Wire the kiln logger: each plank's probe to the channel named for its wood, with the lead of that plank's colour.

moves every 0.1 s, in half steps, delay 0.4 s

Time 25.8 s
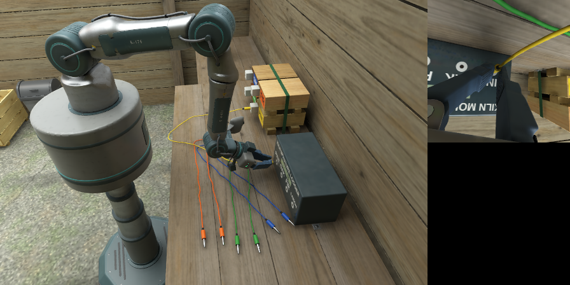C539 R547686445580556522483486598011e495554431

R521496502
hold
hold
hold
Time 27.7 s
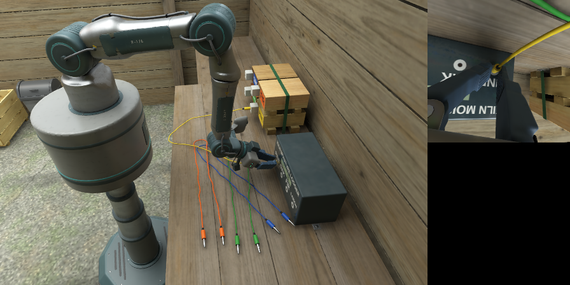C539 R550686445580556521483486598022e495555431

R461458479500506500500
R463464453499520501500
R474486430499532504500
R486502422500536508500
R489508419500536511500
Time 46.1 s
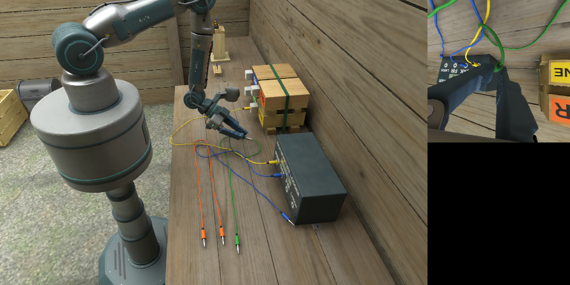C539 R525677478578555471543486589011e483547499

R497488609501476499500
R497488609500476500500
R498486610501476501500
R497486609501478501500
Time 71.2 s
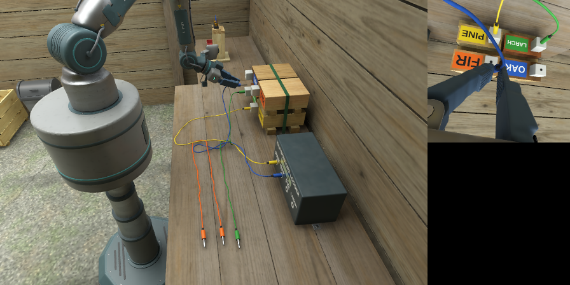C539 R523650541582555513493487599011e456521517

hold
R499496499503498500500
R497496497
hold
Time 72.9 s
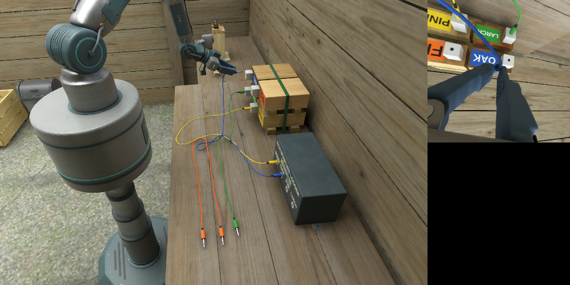C539 R521648564580555521484486598011e449521522

R524496496
R526494498
R525496500501500499500
R527498499
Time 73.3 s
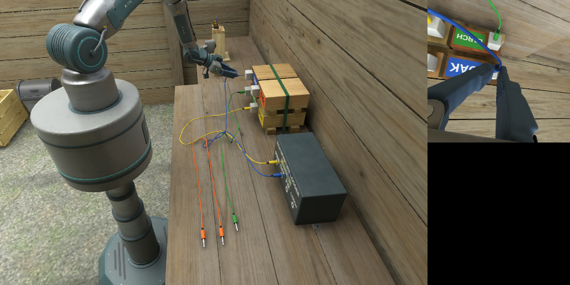C539 R524658576581555521484487598011e449534530

R530496499
R530494499
R534494501
R528498501
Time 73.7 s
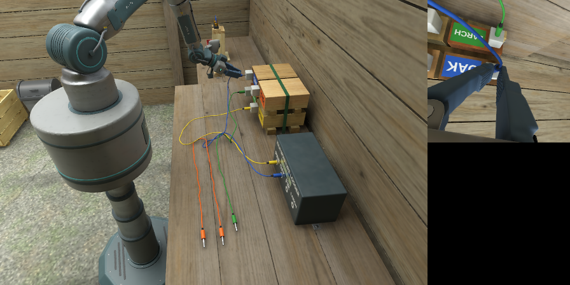C539 R528658576581555521483487598011e452536529

R520496500
hold
hold
R507496499
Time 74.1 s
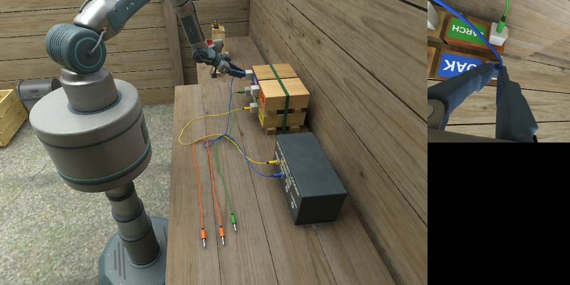C539 R533658576580556521483487598011e455537527

R497496497
R496496499
R497496497500500497511
hold
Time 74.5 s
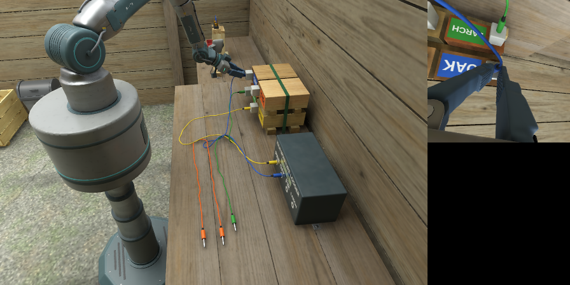C539 R533658576580556521483487598011e455537527

R500496497
hold
hold
hold
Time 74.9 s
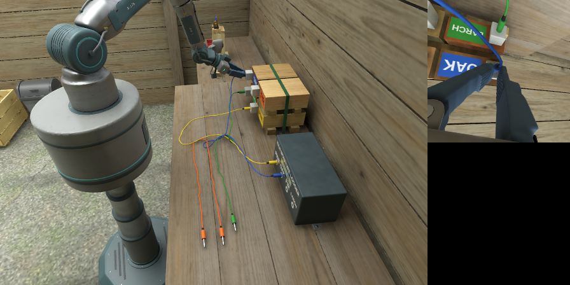C539 R533658576581555521483487598014e455537528

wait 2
R499496499501500501493
hold
R499496496
R499498496
hold
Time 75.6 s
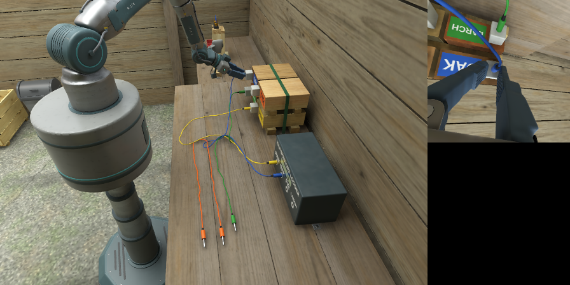C539 R533658576581554521483487598022e454537528

hold
R497496497500500500504
hold
R493500498500506500500
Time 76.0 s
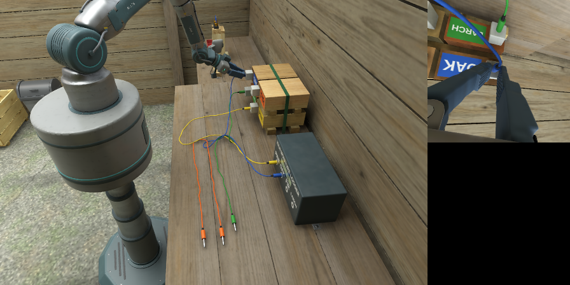C539 R533658576581555522483486598015e455537527

R486506500500514500500
R483506500501514499500
R489502497
hold
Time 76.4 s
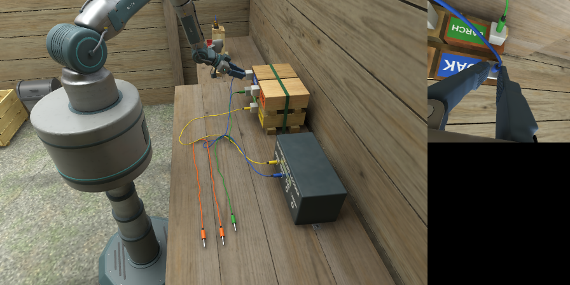C539 R532658576581555521484486598019e454537528

R500496494
hold
R499496499500500500481
hold
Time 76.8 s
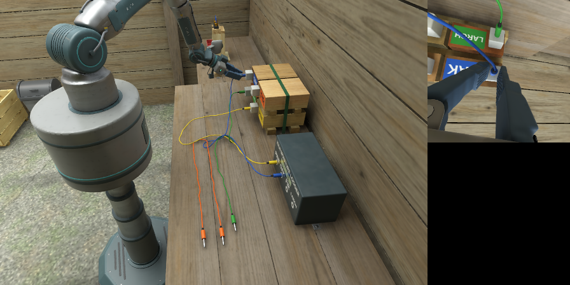C539 R530660576582554515491486599019e452539530

hold
hold
hold
hold
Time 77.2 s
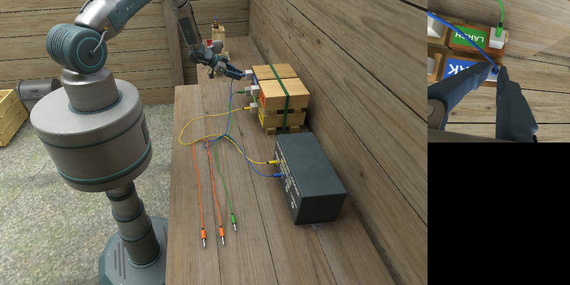C539 R530660576582555515491486599019e452539530

R504496499
R514496500
R524496499
R532496502
R535496502
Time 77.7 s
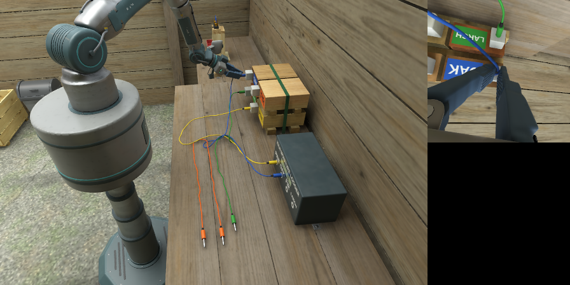C539 R530660576582555516490486599008e452539530

hold
hold
R516496502
R499496499
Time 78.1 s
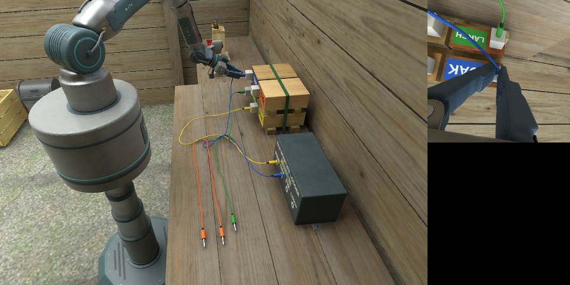C539 R530660576582556516490487599008e453539530

R497496497
R499496496501502499514
hold
hold
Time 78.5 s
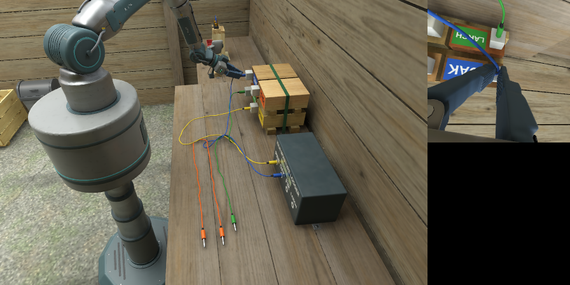C539 R530660576582556516490487599008e453539529

hold
hold
hold
hold
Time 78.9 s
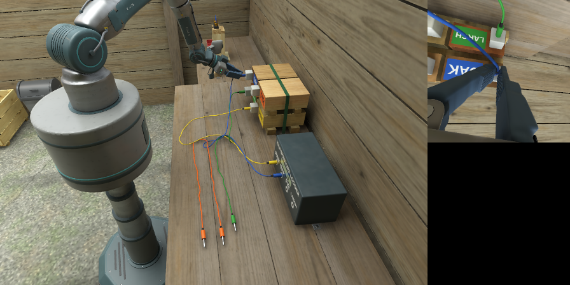C539 R530660576582555516490486598008e453539530

hold
R478476488500502500500
R460458472500506500500
R462470434500514500500
R478496405500522500500
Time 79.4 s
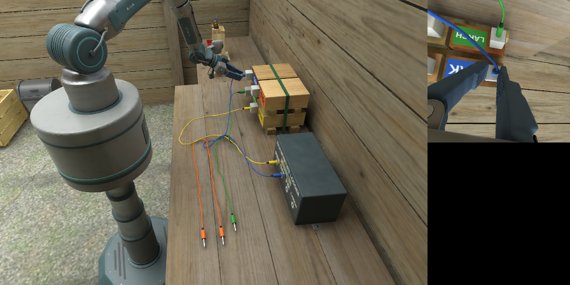C539 R530660575582555516491486599022e452539530

R489514388500526503500
R491518387499528504500
R489518385499528504500
R488518387500528503500
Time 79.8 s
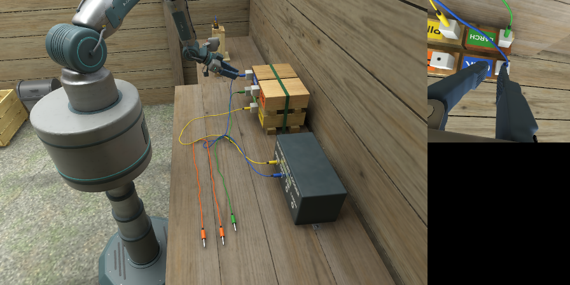C539 R524655566583555510498486599022e449532529

R488516387501528504500
R488518387501528507500
R488518387501526507500
R488518387501526507500
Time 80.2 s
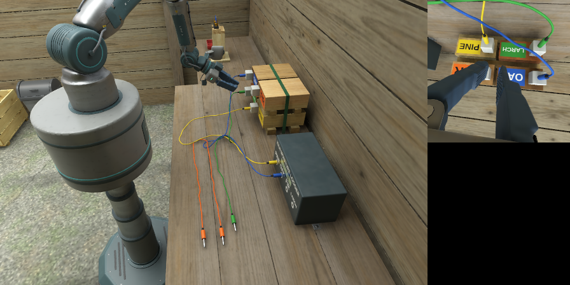C539 R522659543582557494517486598022e453530526

R488516387503526506500
R488516389501528504500
R488518389501528504500
R488518389501528504500
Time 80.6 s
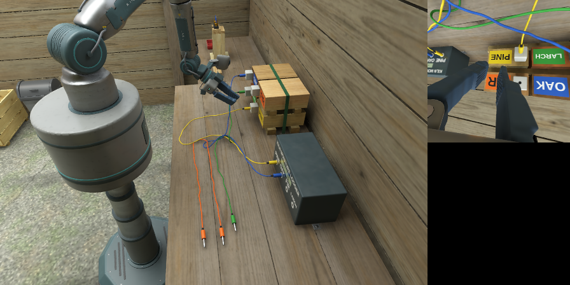C539 R521663519576561479536486592022e459530520

R487518388501526504500
R487516388501526501500
R487516388500528500500
R487516388499528499500
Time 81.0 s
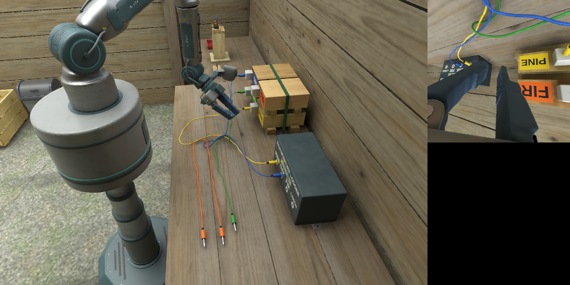C539 R519667495569564466554486583022e467531513

R487516388496528499500
R487516388496528499500
R488516389494528497500
R486516391494528497500
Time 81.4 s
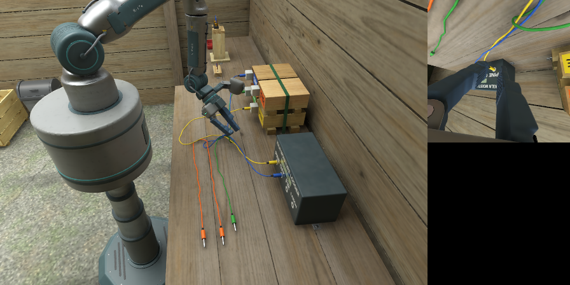C539 R517671472560566454570486570022e476533502

R485516389493528496500
R485516389493528496500
R486514391493528496500
R485514392494528497500
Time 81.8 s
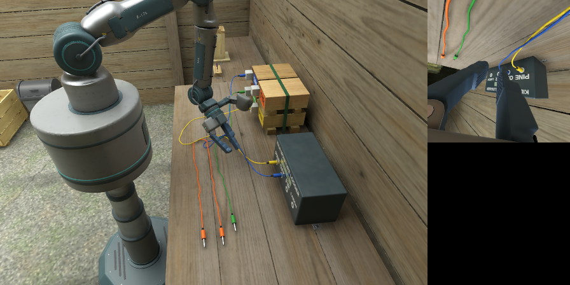C539 R514676448550563440583487555022e485539490

R485514392494528497500
R485516392494526500500
R488516398494526500500
R488514406496524499500
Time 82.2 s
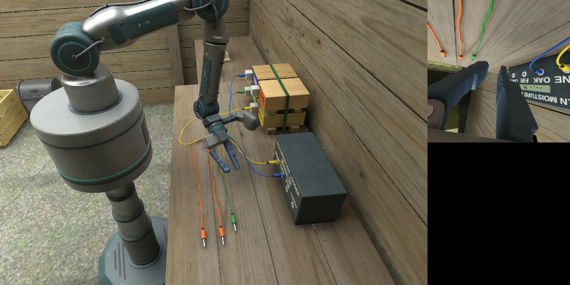C539 R512679424538559429592486537022e492545474

R489510422499520499500
R490506440499516499500
R492502469
R496500490500502500500
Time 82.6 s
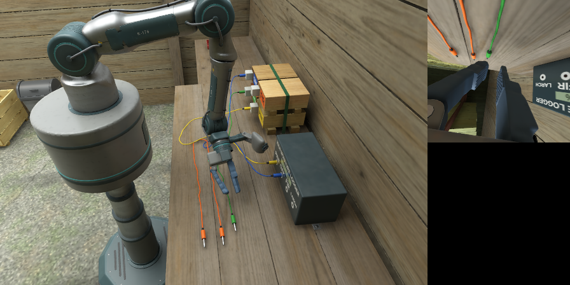C539 R510683401523556421597487518022e496551455

hold
hold
hold
hold
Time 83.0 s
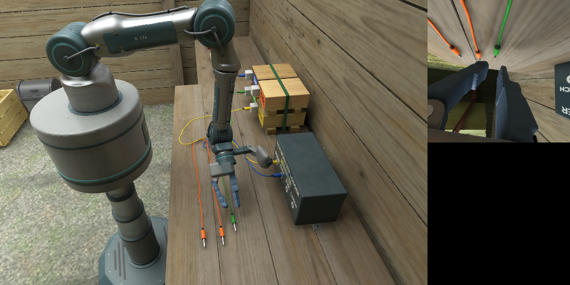C539 R509685390515556419599486509022e497554443

R499496504
R497496506
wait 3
R502522487
R503546475499502499500
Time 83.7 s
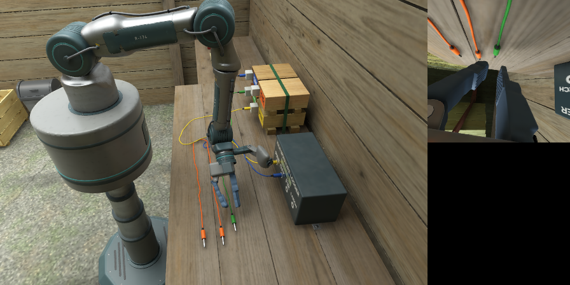C539 R509685391515556419599487509022e496554443

R502550479
R500536494
R499520504
R497510503
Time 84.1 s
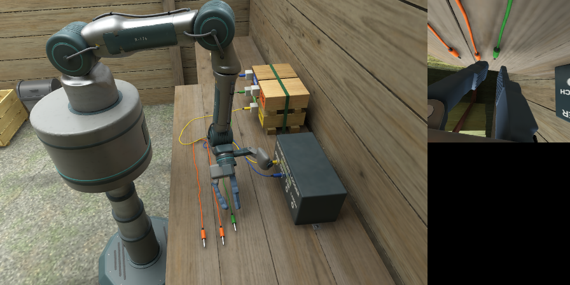C539 R509689389515556419599487509022e497555442

hold
R497500500
R499500501500500500478
hold
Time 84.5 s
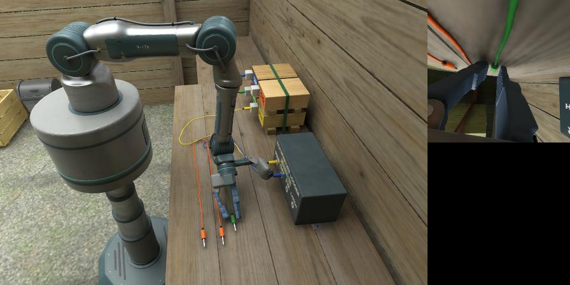C539 R509696387515555418599486509022e497565440

hold
hold
hold
hold
R499498501
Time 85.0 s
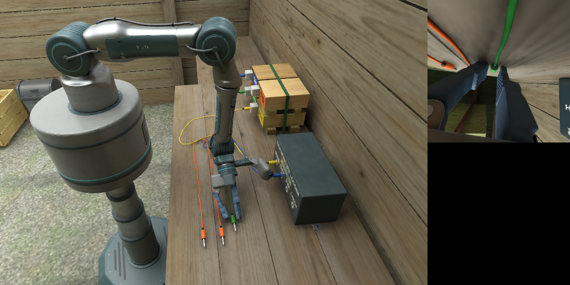C539 R509696387515555418599486508022e497565440

R497488500
R497474500
R497456500
R497450503
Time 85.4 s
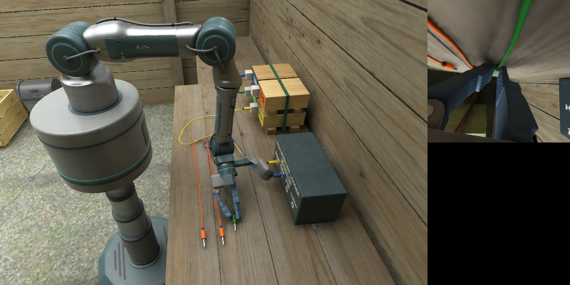C539 R509696387515555418599486508011e497565440

R497464503
hold
hold
hold
